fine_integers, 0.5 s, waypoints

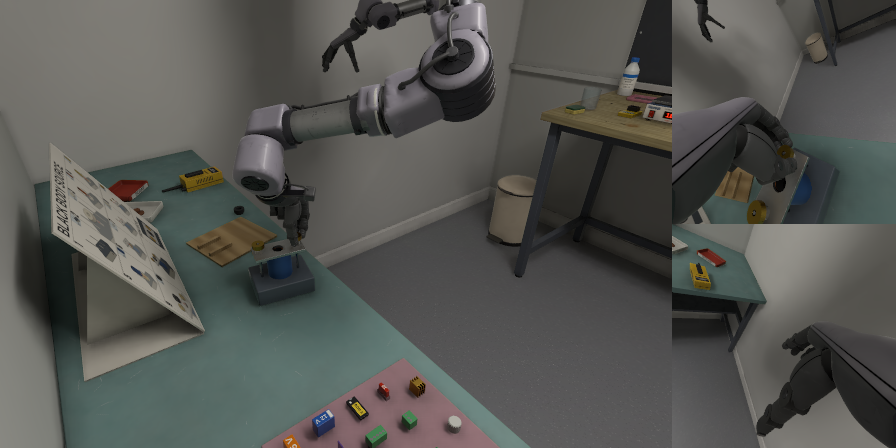R 402 -424 293, 0 0 -100, 100 0 0, 96, tips 15 -12 123, 26 105 124, 5 106 125, -16 106 122, -40 102 103. L 281 430 120, 0 0 -100, -1 100 0, 15, tips 15 -30 124, 22 -60 125, 5 -61 125, -12 -43 56, -28 -40 50. Base. Camera 14 1092 564, 23 -83 -51, -97 -26 -2
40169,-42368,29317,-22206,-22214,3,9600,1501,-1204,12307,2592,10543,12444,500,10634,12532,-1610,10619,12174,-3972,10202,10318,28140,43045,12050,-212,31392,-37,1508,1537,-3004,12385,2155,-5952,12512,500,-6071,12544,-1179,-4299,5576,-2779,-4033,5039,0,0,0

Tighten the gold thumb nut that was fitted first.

40219,-42375,29341,-22208,-22217,-2,9600,1499,-1201,12307,2592,10539,12445,500,10631,12533,-1610,10615,12175,-3972,10200,10320,28278,43053,12130,7397,30558,49,127,1443,-5116,11632,2058,-5158,12252,500,-4737,11933,-1158,-4212,5570,-2735,-3948,5125,-2,-30,-9
